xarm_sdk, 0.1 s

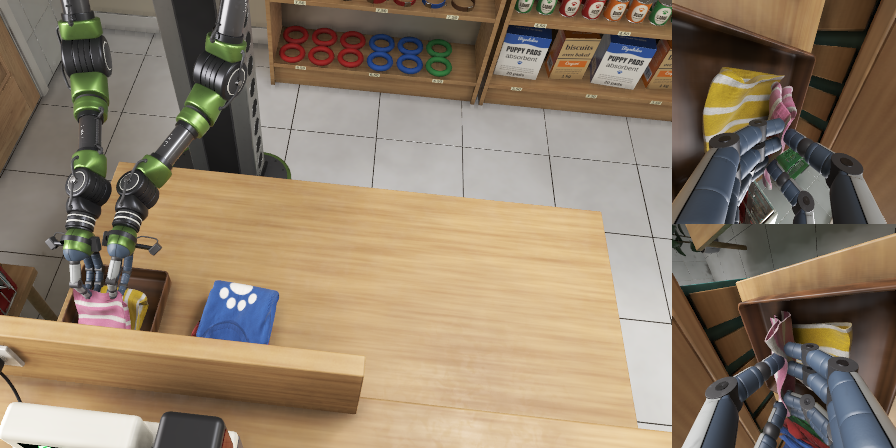R 750 -29 93, 57 16 -81, -82 5 -57, 0, tips 0 -8 144, 12 8 146, -12 8 146. L 746 33 107, 72 -7 -69, 69 15 71, 0, tips 0 8 143, 12 -8 145, -12 -9 146. Base. Camera 1303 588 1356, -55 -6 -83, -17 99 4
right.set_servo_cartesian([749.6, -29.0, 92.6, -144.8, 9.2, -86.8])
right.set_gripper_position(0)
right.move_thumb(0.0, -8.0, 143.9)
right.move_index(11.5, 8.5, 146.2)
right.move_middle(-11.5, 8.3, 145.9)
left.set_servo_cartesian([746.1, 33.5, 106.9, 134.1, 9.0, 93.2])
left.set_gripper_position(0)
left.move_thumb(0.0, 7.9, 143.5)
left.move_index(11.5, -8.0, 145.4)
left.move_middle(-11.5, -8.8, 145.9)
base.move(0.0, 0.0, 0.0)

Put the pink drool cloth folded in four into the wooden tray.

right.set_servo_cartesian([741.1, -29.3, 87.3, -144.9, 8.9, -86.4])
right.move_thumb(0.0, 9.8, 135.0)
right.move_index(11.5, -6.2, 139.5)
right.move_middle(-11.5, -5.9, 139.5)
left.set_servo_cartesian([737.7, 34.4, 101.3, 134.1, 9.0, 93.5])
left.move_thumb(0.0, -9.0, 134.5)
left.move_index(11.5, 4.4, 139.8)
left.move_middle(-11.5, 5.8, 139.3)
base.move(0.0, -0.2, 0.0)
